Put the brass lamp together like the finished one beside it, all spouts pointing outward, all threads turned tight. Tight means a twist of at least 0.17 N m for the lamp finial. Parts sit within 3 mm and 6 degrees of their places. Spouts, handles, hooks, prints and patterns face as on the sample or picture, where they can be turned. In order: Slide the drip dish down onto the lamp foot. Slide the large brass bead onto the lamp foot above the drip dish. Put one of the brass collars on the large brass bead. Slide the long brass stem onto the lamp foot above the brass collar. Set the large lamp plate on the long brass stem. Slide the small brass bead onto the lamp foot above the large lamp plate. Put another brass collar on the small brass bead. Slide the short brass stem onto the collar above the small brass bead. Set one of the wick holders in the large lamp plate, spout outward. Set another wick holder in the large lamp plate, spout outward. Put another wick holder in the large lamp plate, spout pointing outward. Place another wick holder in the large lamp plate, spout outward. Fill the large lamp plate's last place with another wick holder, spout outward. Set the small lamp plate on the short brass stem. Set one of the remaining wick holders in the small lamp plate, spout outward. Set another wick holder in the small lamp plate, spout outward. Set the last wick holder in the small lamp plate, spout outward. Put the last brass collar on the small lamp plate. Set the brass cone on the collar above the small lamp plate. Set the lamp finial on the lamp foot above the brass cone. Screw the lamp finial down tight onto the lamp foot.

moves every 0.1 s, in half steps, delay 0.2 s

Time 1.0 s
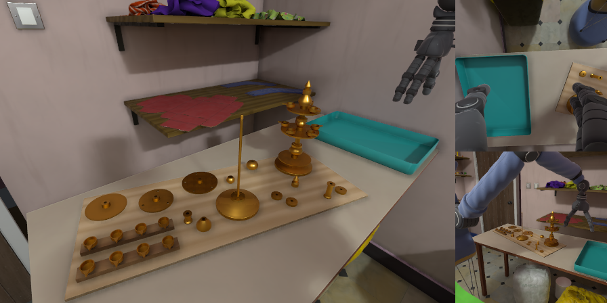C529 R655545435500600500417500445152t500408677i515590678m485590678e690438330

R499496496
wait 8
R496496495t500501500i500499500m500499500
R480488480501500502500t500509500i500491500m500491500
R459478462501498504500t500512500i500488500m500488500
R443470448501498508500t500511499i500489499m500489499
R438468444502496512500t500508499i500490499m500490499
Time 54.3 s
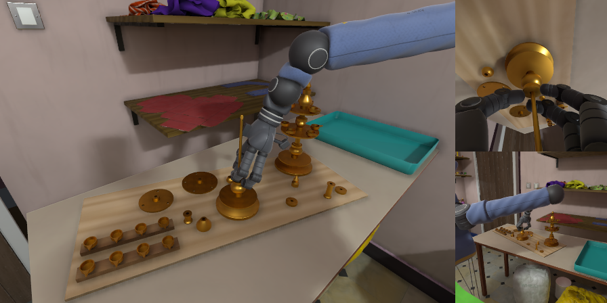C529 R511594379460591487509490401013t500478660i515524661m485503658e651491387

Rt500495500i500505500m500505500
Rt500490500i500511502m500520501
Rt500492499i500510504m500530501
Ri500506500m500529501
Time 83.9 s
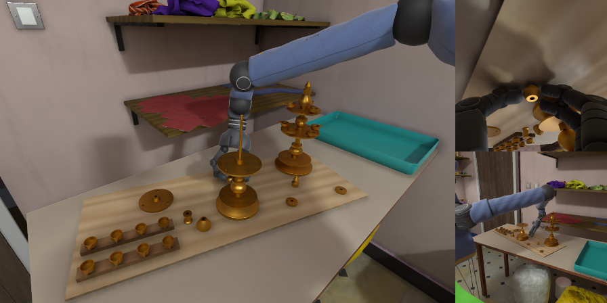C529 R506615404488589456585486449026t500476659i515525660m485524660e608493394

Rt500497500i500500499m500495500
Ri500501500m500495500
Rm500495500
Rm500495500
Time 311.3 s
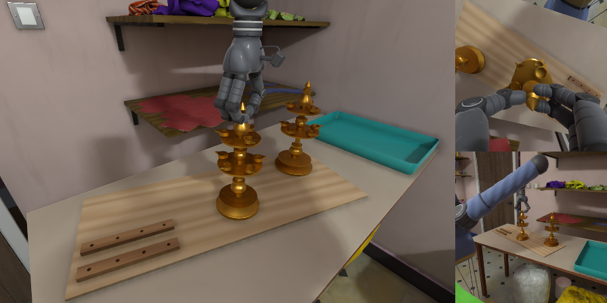C529 R512550379500600500433500426009t500482657i515512658m485514659e620448374

R499498498500548500500i500490495m500485492
hold
hold
R499498498499540498500e496492495
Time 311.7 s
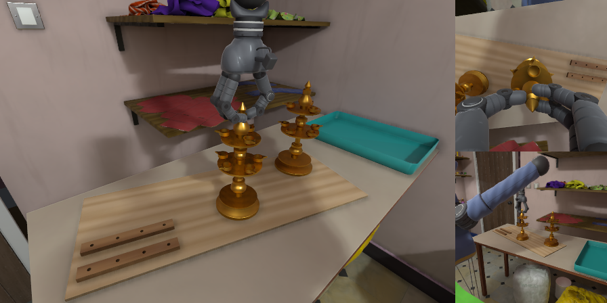C529 R512550378500600500412500453008t500482657i515510658m485515659e620450375

R499498498499576498500e495480487
R499498498500568500500
R499498498500532500500
Ri500492496m500483491
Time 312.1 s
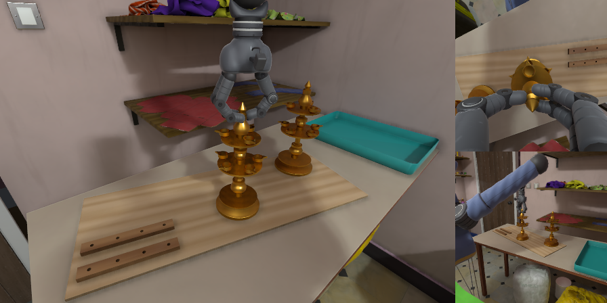C529 R512550378500600500401500488008t500482657i515509658m485515659e620447373

hold
Rt500516490i500493496
Rt500508496i500496498m500491496
Rt500499500i500500499m500499500
Rt500498500i500502500m500501500
Rt500498500i500503500m500502500
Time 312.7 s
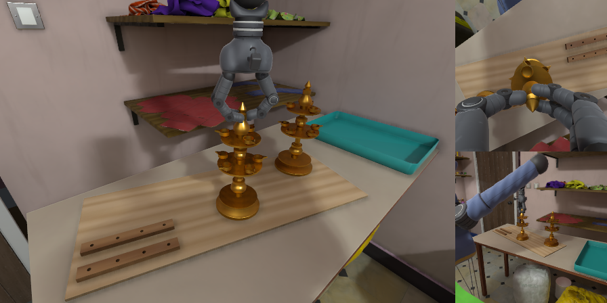C529 R512550378500600500400500491010t500481658i515510658m485516660e620447374

Rt500497500i500505500m500503500
Rt500492500i500514501m500508500
Rt500490501i500519501m500511500
Rt500494500i500518501m500507500
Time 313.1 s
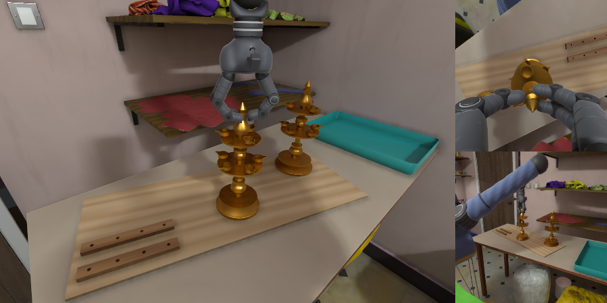C529 R512550378500600500400500492019t500476658i515515658m485520660e620448374

Rt500499500i500507501
Rt500501500i500500501
Ri500497501
hold
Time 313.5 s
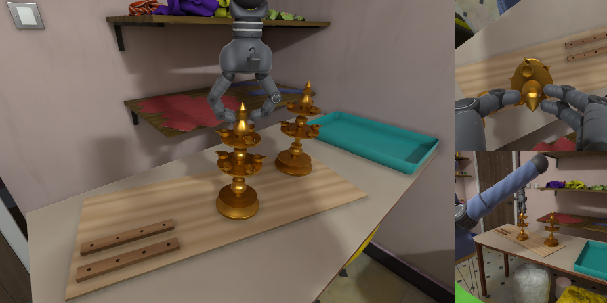C529 R512550378500600500400500492034t500471658i515529660m485527660e620448374

R499486496e500484487
R499470496e500460470
R500450494e501438455
R500434494e500432447
R501426496e502448457
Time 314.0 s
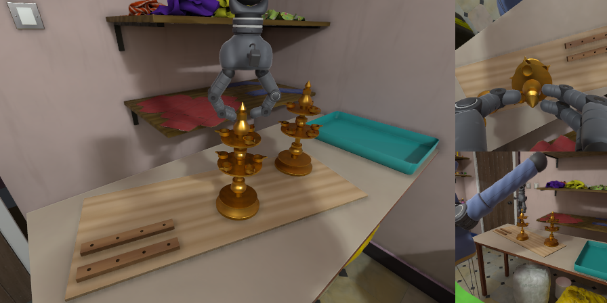C529 R512546378500600500400500492034t500471658i515527660m485527660e620439367

R499426498e502466470
R500434500e500476477
R499446498e497472473
R499464496e496474476
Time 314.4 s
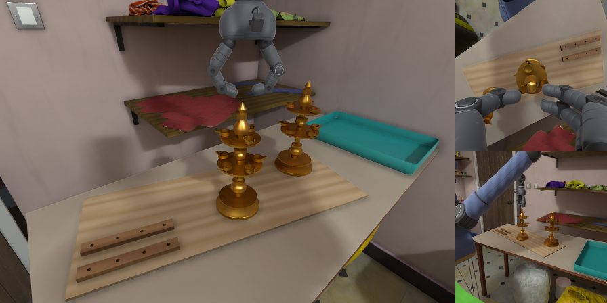C529 R512529378500600500400500492034t500471658i515527660m485527660e620429359

R498484494e496488489
hold
R499498498
hold
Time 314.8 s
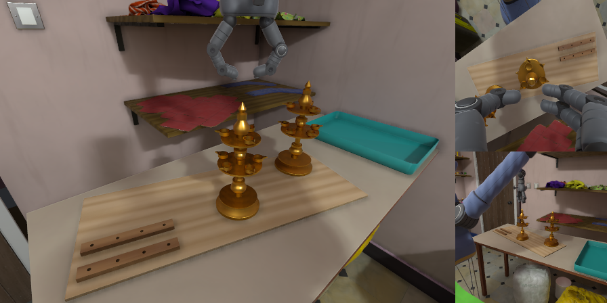C529 R512525378500600500400500492034t500471658i515527660m485527660e620425355

hold
hold
hold
hold
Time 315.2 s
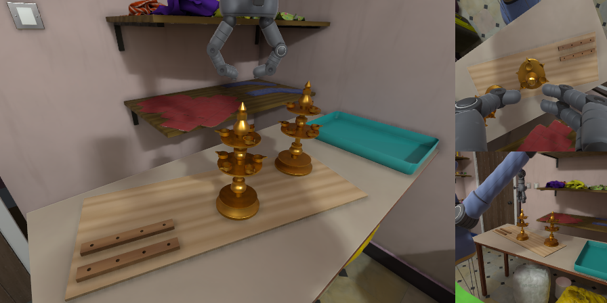C529 R512525378500600500400500492034t500471658i515527660m485527660e620425355

hold
hold
hold
hold
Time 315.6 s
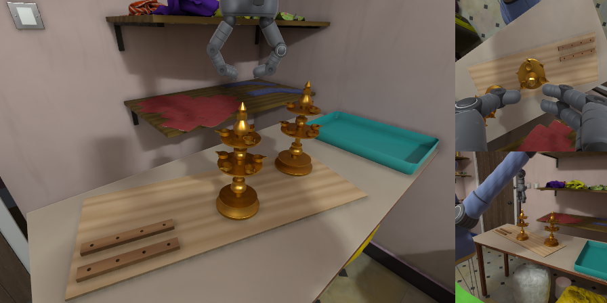C529 R512525378500600500400500492034t500471658i515527660m485527660e620425355

hold
hold
hold
hold
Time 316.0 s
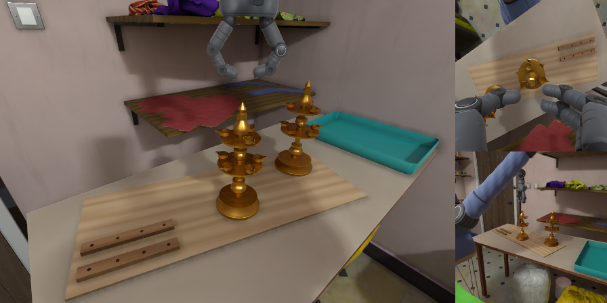C529 R512525378500600500400500492034t500471658i515527660m485527660e620425355

done
